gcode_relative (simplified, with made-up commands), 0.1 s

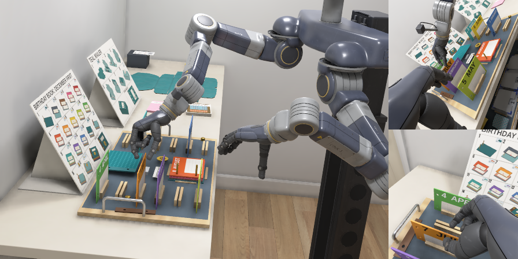R 604 108 136, 13 45 -88, 96 -28 0, 10, tips 15 29 124, 15 64 125, 7 44 74, -10 40 66, -21 39 59. L 374 328 205, 14 -22 -97, -54 80 -26, 96, tips 15 12 123, 21 -106 124, 4 -106 125, -13 -107 122, -28 -104 102. Base. Camera 835 1600 763, -23 -91 -34, -97 22 7

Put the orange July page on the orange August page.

T1 G91 G1 X0.0 Y0.0 Z0.0 A0.0 B0.0 C0.0 S9.6
